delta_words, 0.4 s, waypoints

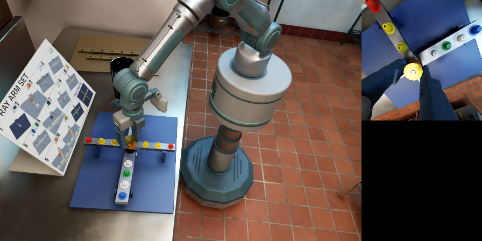R -90 773 559, 0 100 0, 75 0 66, 36. Base. Camera 1777, 7 76 64, 100 -10 0

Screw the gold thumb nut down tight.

R right 3 near 14 cw 51 close 13 B500500500
